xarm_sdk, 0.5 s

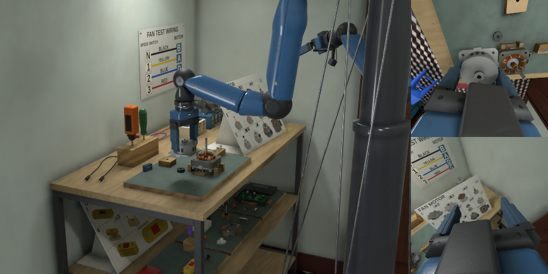R 495 -214 403, 91 0 -42, -1 -100 0, 94. L 348 430 148, 0 1 -100, 33 -94 -1, 79. Base. Camera -1265 1230 713, 84 -46 -29, -48 -88 0
right.set_servo_cartesian([495.3, -214.4, 403.4, -179.8, -65.3, -0.6])
right.set_gripper_position(850)
left.set_servo_cartesian([348.0, 429.6, 148.2, -179.7, -0.3, 19.2])
left.set_gripper_position(715)
base.move(0.0, 0.0, 0.0)

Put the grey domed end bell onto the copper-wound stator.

right.set_servo_cartesian([495.5, -214.4, 403.3, -179.7, -65.3, -0.6])
left.set_servo_cartesian([380.4, 337.6, 187.8, -180.0, -0.3, 19.8])
left.set_gripper_position(625)
base.move(-0.1, 0.1, 0.0)
